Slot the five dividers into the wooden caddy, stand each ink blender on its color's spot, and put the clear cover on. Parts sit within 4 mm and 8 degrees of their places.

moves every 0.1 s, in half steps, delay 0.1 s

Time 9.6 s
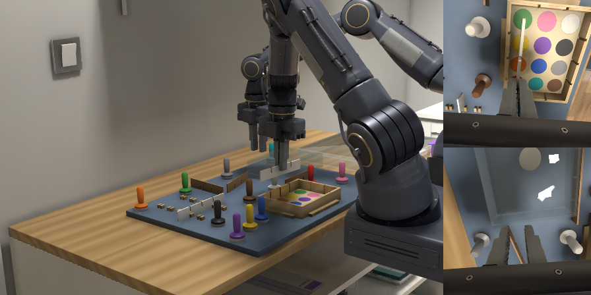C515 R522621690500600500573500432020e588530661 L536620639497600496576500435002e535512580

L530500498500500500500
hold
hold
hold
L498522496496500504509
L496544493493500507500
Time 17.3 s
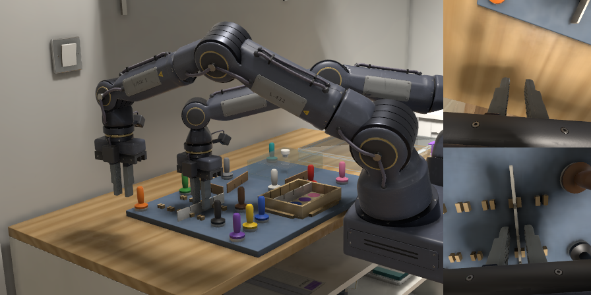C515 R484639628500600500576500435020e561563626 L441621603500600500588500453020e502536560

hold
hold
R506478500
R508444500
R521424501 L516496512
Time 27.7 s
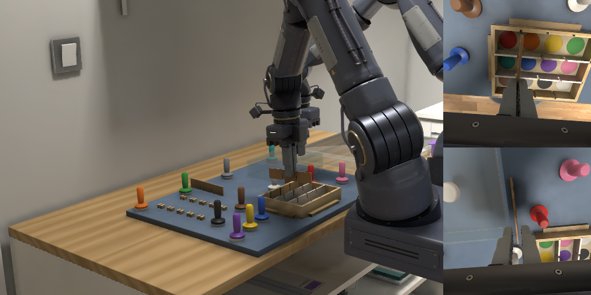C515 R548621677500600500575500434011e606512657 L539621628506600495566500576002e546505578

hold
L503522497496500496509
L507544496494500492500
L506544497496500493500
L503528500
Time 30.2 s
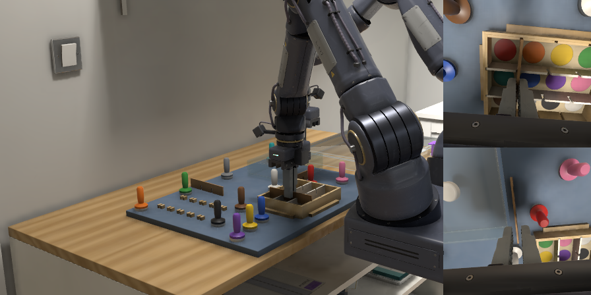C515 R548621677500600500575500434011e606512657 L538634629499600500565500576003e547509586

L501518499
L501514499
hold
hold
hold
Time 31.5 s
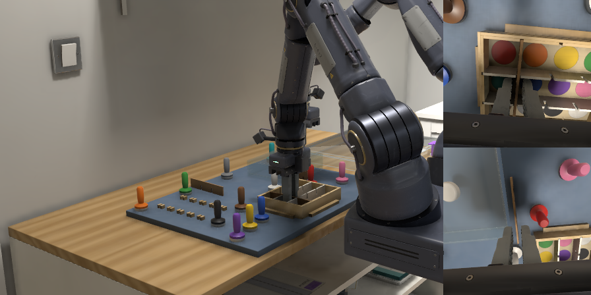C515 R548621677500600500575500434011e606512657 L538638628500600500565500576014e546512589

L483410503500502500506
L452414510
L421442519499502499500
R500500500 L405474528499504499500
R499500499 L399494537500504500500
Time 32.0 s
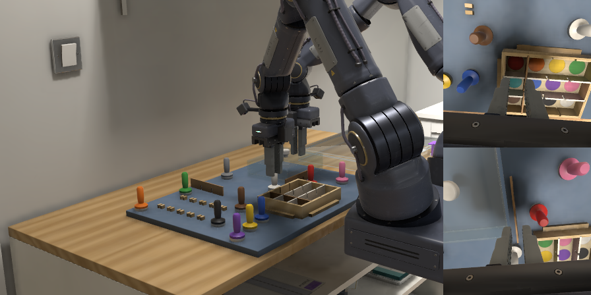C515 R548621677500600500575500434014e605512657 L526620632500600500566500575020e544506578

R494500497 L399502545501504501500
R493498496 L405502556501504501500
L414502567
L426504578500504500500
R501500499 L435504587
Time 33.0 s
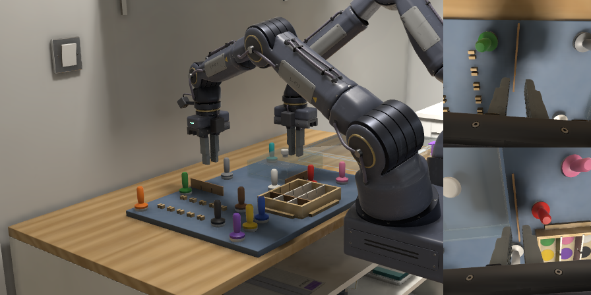C515 R547621677500600500575500434014e605513656 L489621665501600499571500570020e527537601

hold
hold
hold
R477502472500498500500
R456508447
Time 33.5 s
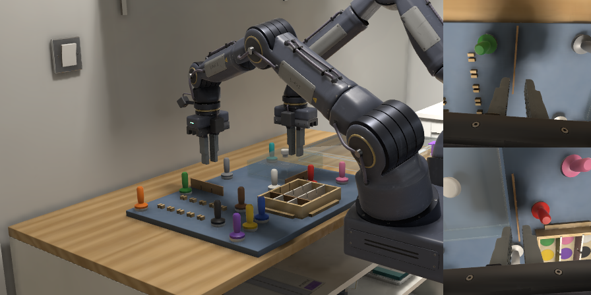C515 R546621676500600500575500434014e605513656 L489621665500600500571500570020e527538601

R465524456
R488538481
R501548499
R504552501
R503548500
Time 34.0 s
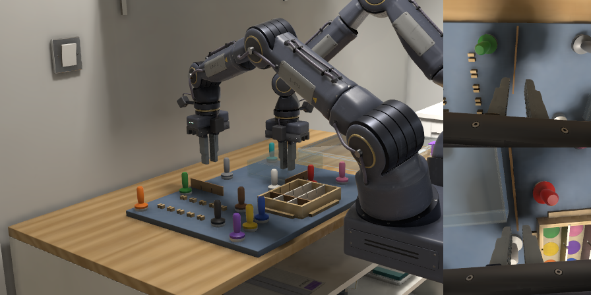C515 R540630669500600500576500435014e597517654 L489621665500600500571500570020e527537601

R501538499
R501526499
R501518499
hold
hold
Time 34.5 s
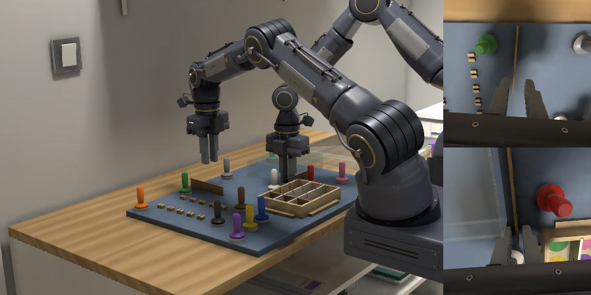C515 R541639669500600500576500435014e592522656 L489621665500600500571500570020e527537601

R501498499500500500486
hold
L501498499
hold
R501492499
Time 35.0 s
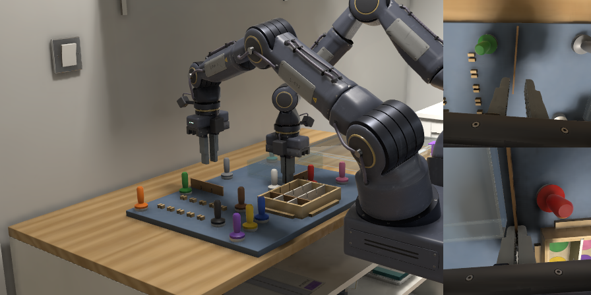C515 R541639670500600500576500435002e592522656 L489621665500600500571500570020e527537601

R503462497
R505432491500496500500
R507434487500484500500
R511454483500470500500
R512470481497464500500e526488511
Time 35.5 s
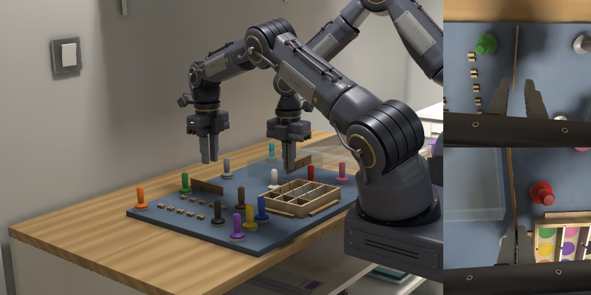C515 R542627668500600500581500441002e597516654 L489621665500600500571500570020e527537601

R513474477497462500500e524490512
R516478474497462500500
R518480473499460499500
R520484470499460499500
R519488468497462500500
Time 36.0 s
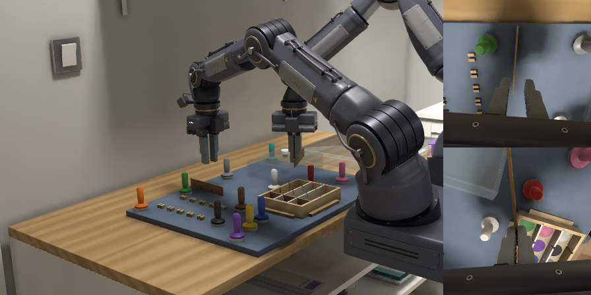C515 R545621662501600498596499473002e604512655 L489621665500600500571500570020e527538601

R519490468497464500500
R519492468497462500500
R520494467499462499500
R520494467499462499500
R520496467497462500500
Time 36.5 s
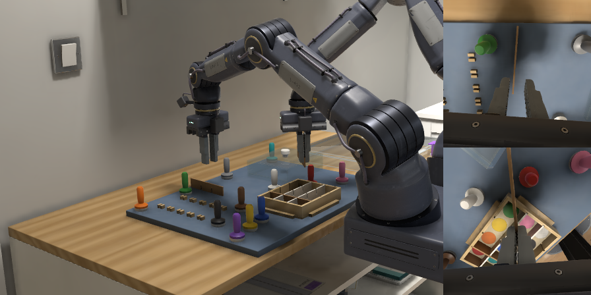C515 R550619653502600497600498508002e608510655 L489621665500600500571500570020e527538601

R520498467497462500500
R520498467497462500500
R520498470497462500500
R520500470497462500500
R522502465499462499500
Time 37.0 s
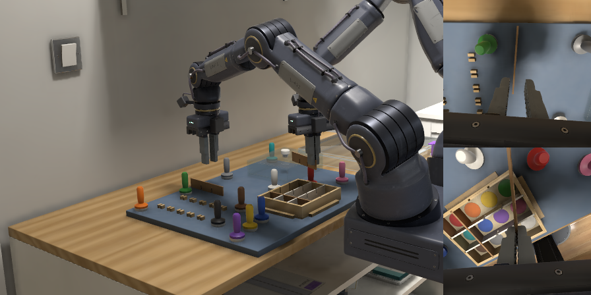C515 R555619645503600495591499542002e611508655 L489621665500600500571500570020e527538601

R522502465500462500500
R519500468499462501500
R519500471497460500500
R515500478497464500500
R508500486499478499500e499506510
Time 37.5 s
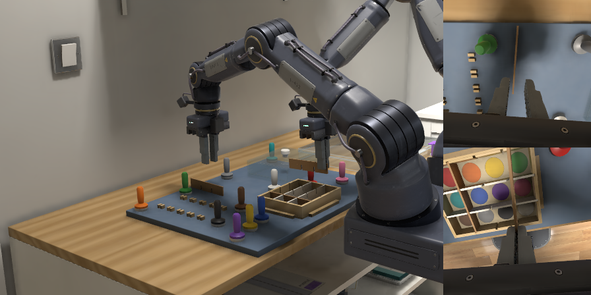C515 R560620637505600495570500571002e613507655 L489621665500600500571500570020e527538601

R503500494500492500500
R501500499
hold
R501502499499500499509
R506520497496500496500
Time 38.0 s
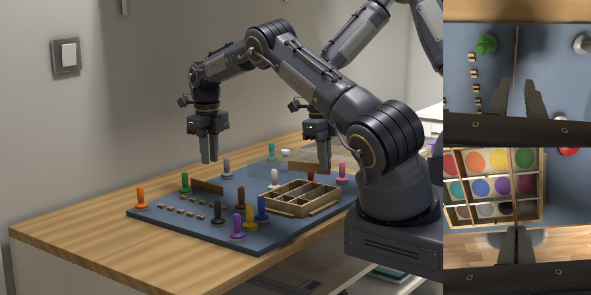C515 R561620636506600495565500576002e613508656 L489621665500600500571500570020e527538601

R508538497494500492500
R507540498
R501530499499500499500
R499516501
R493506504500500500509
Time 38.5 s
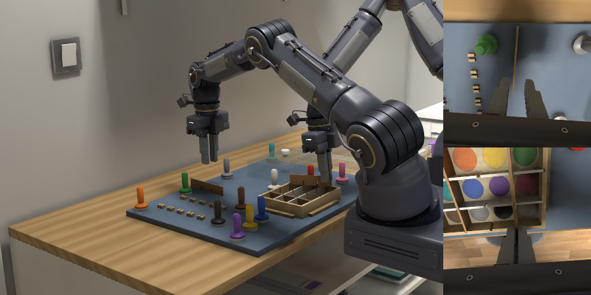C515 R562628636510599492565500576003e607512658 L489621665500600500571500570020e527538601

R493500502
R493500499
R493500496
R493502496502500504500
R496508499506500508509
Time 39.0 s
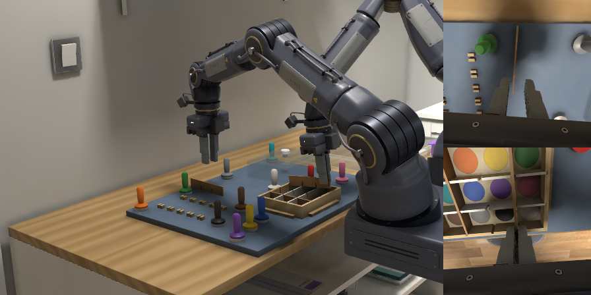C515 R560629636510599492566499575003e605513658 L489621665500600500571500570020e527538601

R496512502509498511500
R499510504509498511500
R497506506506500508500
R502504504503500506500
R503502503503500503500
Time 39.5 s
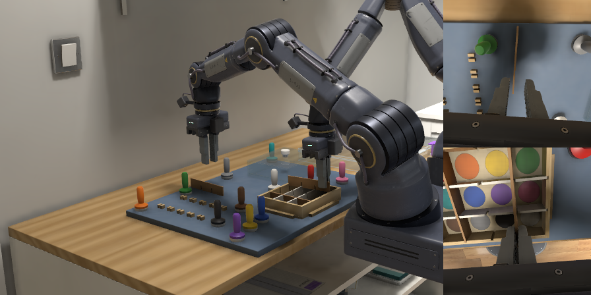C515 R560631637503600497566500575003e605512655 L489621665500600500571500570020e527538601

R503504503
R503504503501500501500
R501504501503500503500
R503506500
R503512497
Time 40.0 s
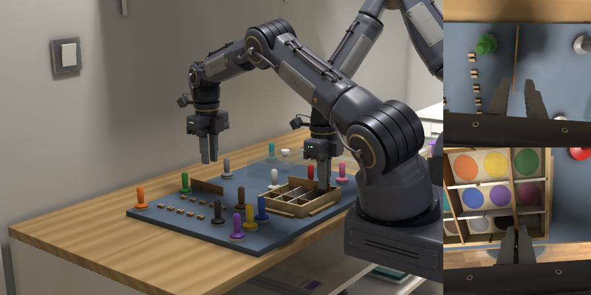C515 R560632637501600499565500576003e605511655 L489621665500600500571500570020e527538601

R503516497501500501500
R503518497
R501518499500500500500
R501518499
R501514499
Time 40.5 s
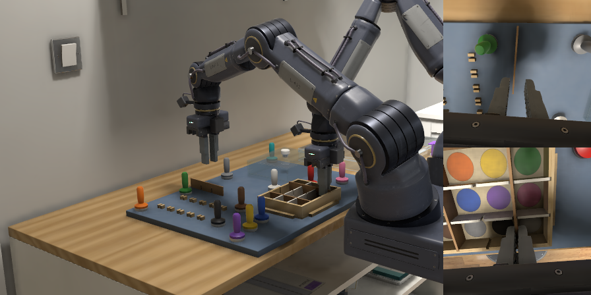C515 R560637637501600500565500576003e602513654 L489621665500600500571500570020e527538601

R501508499
hold
hold
hold
R501500499500500500511 L493534502
L486568503500498500500
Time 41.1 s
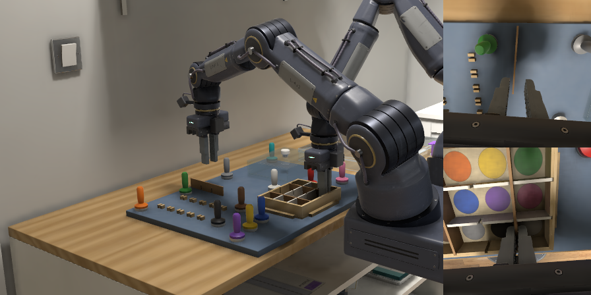C515 R560638637501600499565500576003e600514654 L489621665500600500571500570020e527538601

L487578502
L496558502
L501538499501500501500
L503522497
L501512499
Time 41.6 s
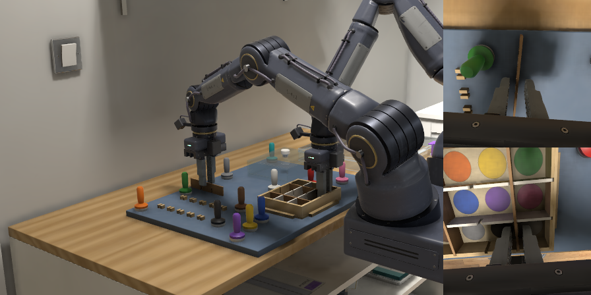C515 R560639637501600499565500576014e600514654 L486637666500600500571500571020e524547604

hold
hold
L501496499500500500480
hold
hold
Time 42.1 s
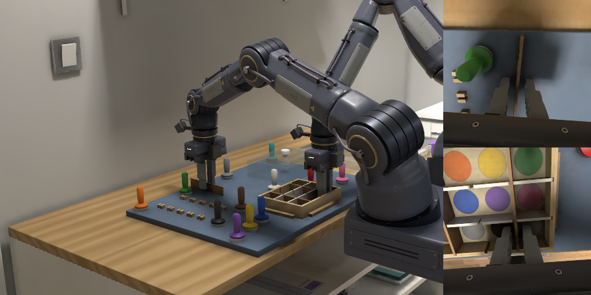C515 R560639637501600499565500576014e600514654 L486639666500600500571500571020e524548604

hold
hold
hold
R500492500
R497456509
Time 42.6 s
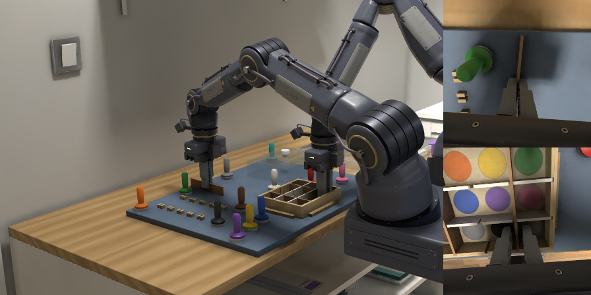C515 R560638637501600499565500576014e600514654 L486638666500600500571500571002e524548604

R494420524500500500514 L503494497
R489416550501500501500 L506462497
R482436571503500503500 L514430494
R477456588503502503500 L538418481
R474472597503502503500e519514538 L563428466499498499500
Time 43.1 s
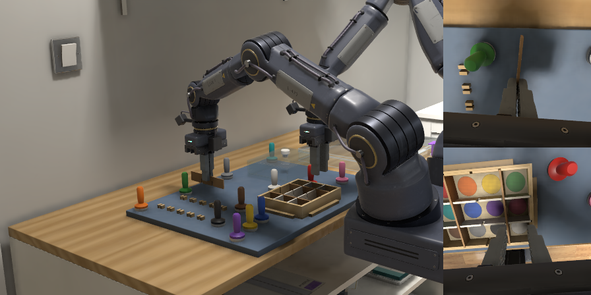C515 R557623647499600500565500576028e613509657 L487631666500600500571500571002e525543603

R475486603503502503500 L584448455497496497500
R473496604504500504500 L596468451496496496500
R473500601504500504500 L602486448
R472502603504502504500 L605494445497498497500
R473502604504502504500 L605500445497496497500
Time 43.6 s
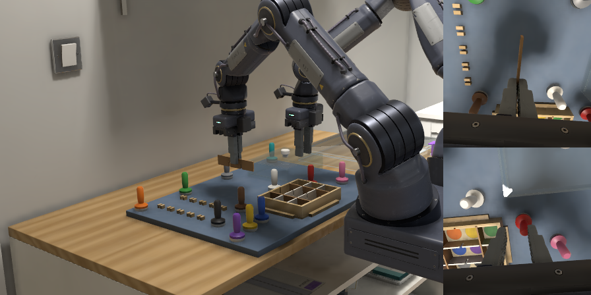C515 R550619673497600503566500575028e615514666 L509619655501600499569500572002e535521593

R473502601504502504500 L602502448496496496500
R473500601504500504500 L600502446496496496500
R472502603504502504500 L600504446
R473502601504502504500 L589504452498496496500
R473500601504502504500 L572502461
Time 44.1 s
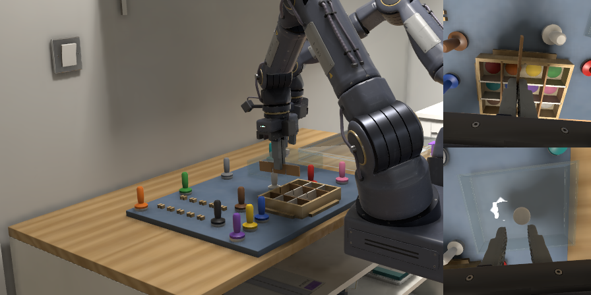C515 R543620701494600506567500574028e611524675 L536620641504600496567500575002e546509586

R472500603504500504500 L542500476
R472502600504500504500
R474502591504502504500 L501498499
R479500571504502504500
R488496539
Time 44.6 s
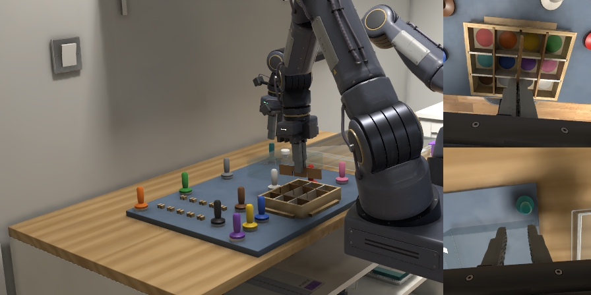C515 R536621728491599508568500573028e604539682 L545621636505600496566500575002e549506583

R496496513
hold
L500500497
R500498497501500501500
hold
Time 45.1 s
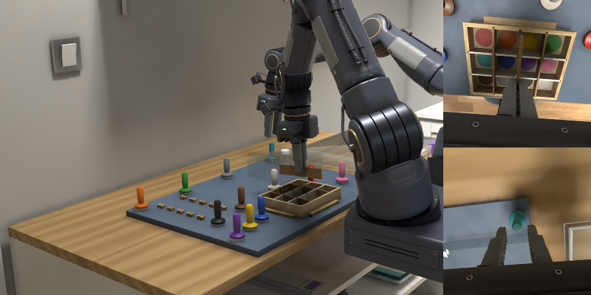C515 R534621733490599509568500573028e602543683 L546621636505600496566500575002e550506583

hold
L500500497
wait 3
L503522497494500495509
L504542496491498492500
L504544496494498492500
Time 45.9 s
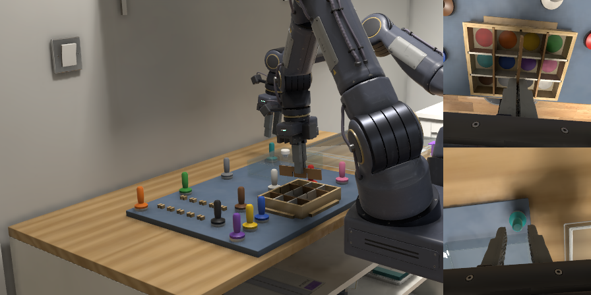C515 R534621733489599510568500573028e603543683 L546622636507600494566500575002e549507585

L501528499
L497516500
L494506503500500500509
L493502502
hold
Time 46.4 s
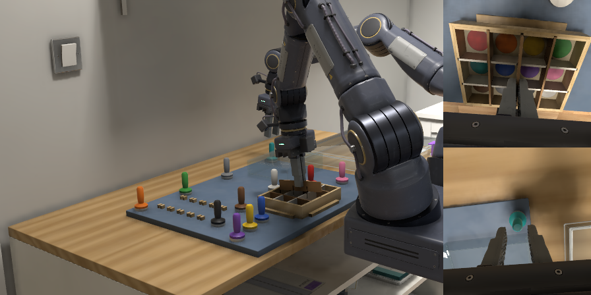C515 R534621733489599510568500573028e603543683 L545630636510599492565500576003e546512590

L497498494501500501500
L496500493502500504500
L497504494504500507500
L499508499507500510509
L499508501507500510500
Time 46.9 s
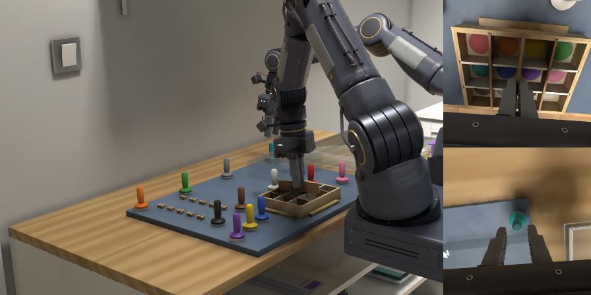C515 R534621733489599510568500573028e603543683 L544630635508599493565500576003e546512590

L497504503507498507500
L497502503504498504500
L500502503503500503500
L503502503502500504500
L503502503503500503500
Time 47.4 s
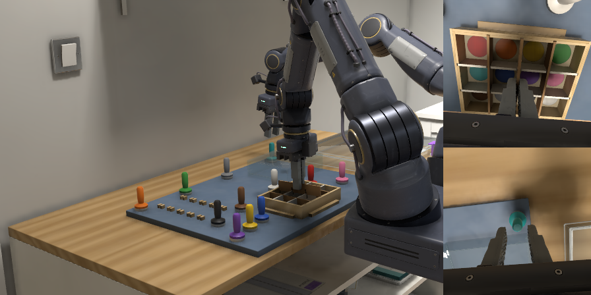C515 R534621733489599510568500573028e602543683 L544632636503600498565500576003e549511590

L501504501503500503500
L501506499
L501510496503500503500
L501514496
L501518496
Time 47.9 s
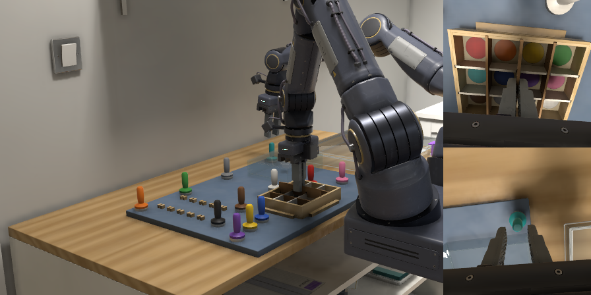C515 R534621733489599510568500573028e602543683 L544633636500600500565500576003e551511591

L500520497
L500518497
L500512497
L500508497
hold
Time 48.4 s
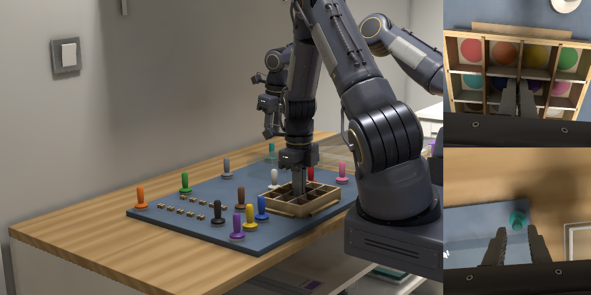C515 R534621733489599510568500573028e603543683 L545638636500600500565500576003e551513594

L500502497499500499500
hold
hold
R500532497 L501500499500500500511
R499564499
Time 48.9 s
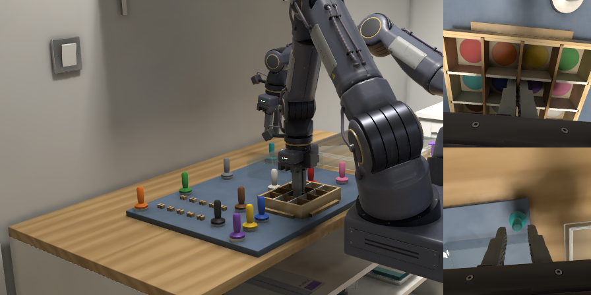C515 R534621733489599510568500573028e603543683 L544638636500600500565500576003e550514594

R501566499
R501538501
R501516499
hold
hold
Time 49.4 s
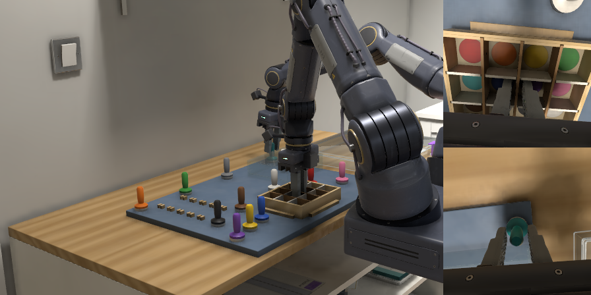C515 R534633734489599510568500573028e601549685 L545638636500600499565500576014e550514594

R500498497500500500484 L500498497
hold
hold
hold
R503492497 L501492499
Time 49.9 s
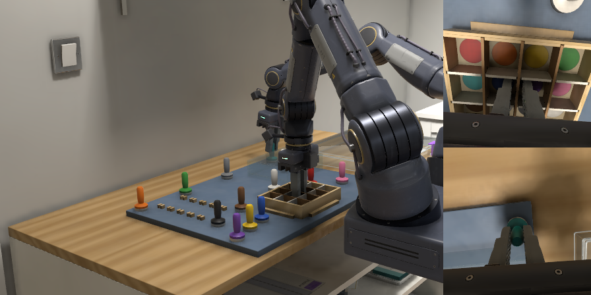C515 R534633733489599510568500573016e601549684 L544638636500600499565500576014e550514594

R503460497e508488500 L500454497
R501426493500500500494 L494416497501500501514
R502410472 L470408497
R500414445 L439422497503500503500
R501438418501500499500 L412456497503500503500
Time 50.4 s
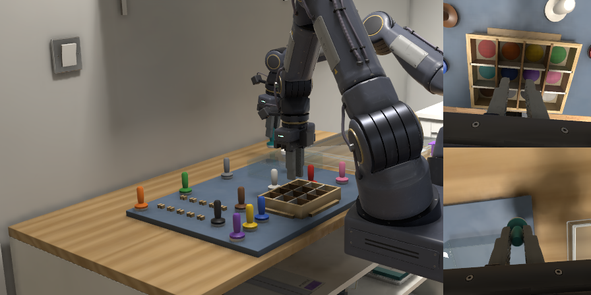C515 R534619730489599510568500573016e603542683 L540623636500600500565500576027e551507585

R501462400 L397482496503502503500
R501484388 L390498497503502503500
R501496385 L388500499503502506500
R501500388 L390502497503500506500
R503500390 L392502497504500504500
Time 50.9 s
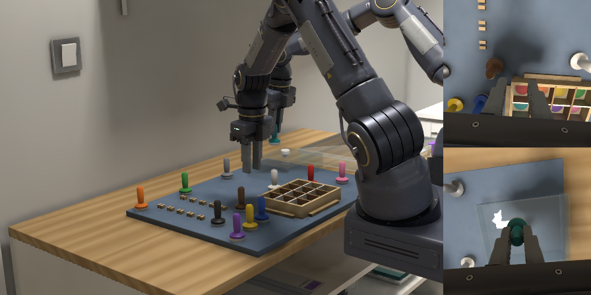C515 R534612703489599511568499573016e608524673 L513619636497600503566500575028e540509580

R501500388 L391502496504500504500
R501502388e496474469 L392502497504502504500
R501502388 L391502499503502506500
R502502387 L391502499503502506500
R502502387 L392500497
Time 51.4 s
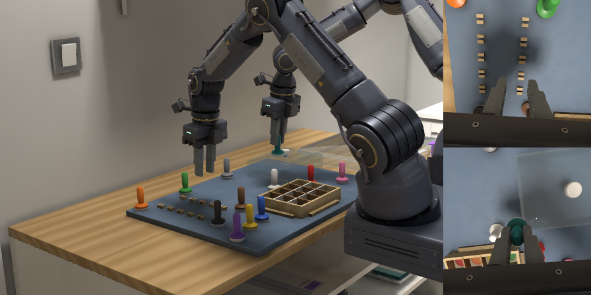C515 R534613674489599511568500573016e608515663 L483620636493600506567500574028e527516579

R502500387 L390500497504500504500
R502500387 L388502499504500504500
R503502390 L394502499504502504500
R502502387 L405500498504502504500
R503500392 L425500498503500506500
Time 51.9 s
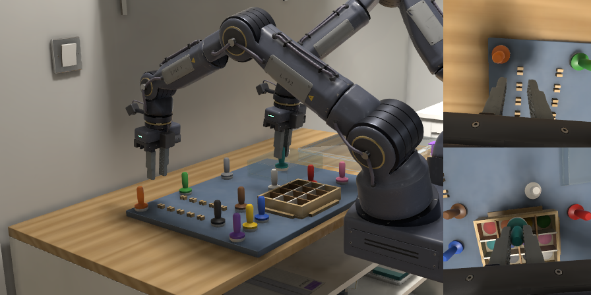C515 R534614644489599511568499573016e604510651 L454621635491599509568499573028e514531581

R501500402 L456498500
R502502422
R503500456 L501496501501500501500
R504498484
hold
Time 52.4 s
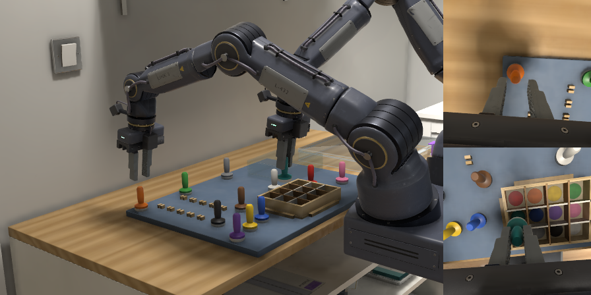C515 R534614625489599511568499573016e599508641 L446621635489599510568500573028e510538581

hold
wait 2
R503498503 L504498501
L504496501
hold
hold
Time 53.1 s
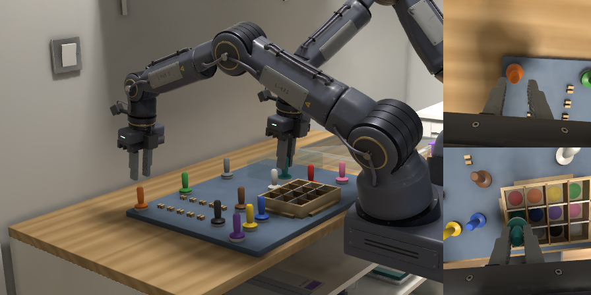C515 R534614625489599510568500573016e599508641 L446621635489599510568500573028e510537581

hold
R503536500e479518505 L500522497
R501572501e459532503 L498546496
R501582501e453534497 L497556497
R501564499e462526494 L500542500
R504540498e476518496 L503528500
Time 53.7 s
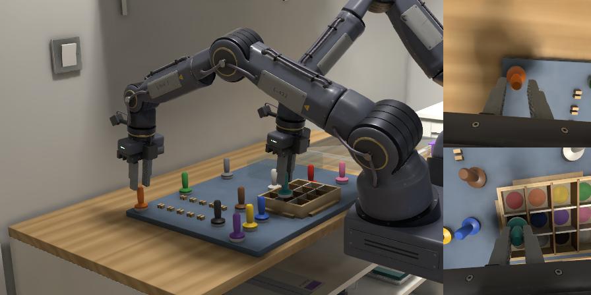C515 R534626625490599510568499573016e593513641 L446628635489599510568500573028e509541582

R504524498 L504518498
R503510500
hold
R501500501500500500512 L503498500500500500484
hold
hold
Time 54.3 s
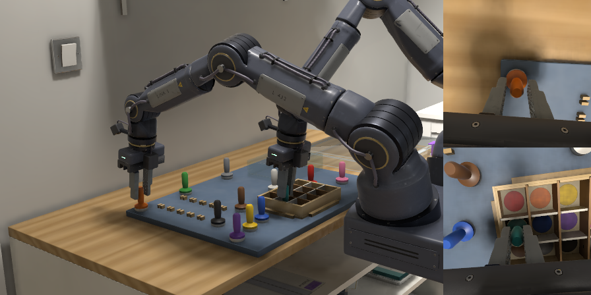C515 R534632625490599510568500573016e589516640 L446633635489599510568500573028e508543583

hold
hold
R501498499
R503492500
R499456507 L501498499500500500494
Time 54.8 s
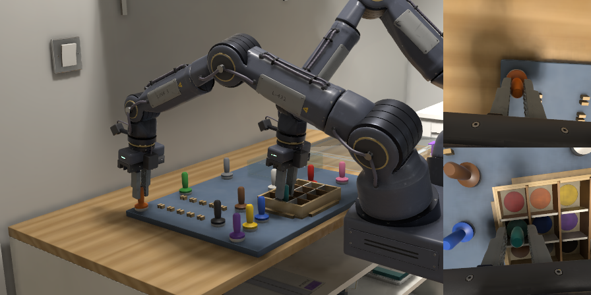C515 R534632625490599510568500573028e589516640 L446633635489599510568500573016e508543583

R495424517500498503500 L503492500
R484432543502486507500 L508462497
R475464564502472513500 L520428494
R467486576502466516500 L542416485
R462496575502466516500 L569422477
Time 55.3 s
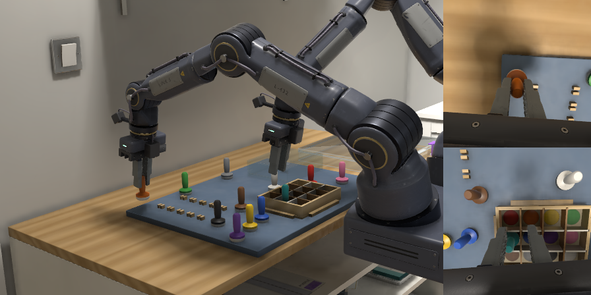C515 R530619636482598509558503582028e598511646 L448623634489599511568500573016e510538581

R457498575503464517500 L590440469
R454500572503464517500 L604462466
R447502565503466517500 L611480470
R439502558503464517500 L614490476
R432500549503464517500e492560561 L614498484
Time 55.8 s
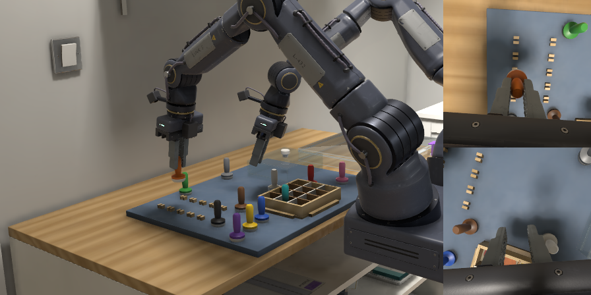C515 R516619654466594503528507596028e601518661 L473612626489599511568500573016e524515571

R425500542502464518500 L617502492
R420498529500466517500 L616502505
R416498519503464517500 L616502514
R413500508503464517500 L615502524
R414500501503464517500 L611502531
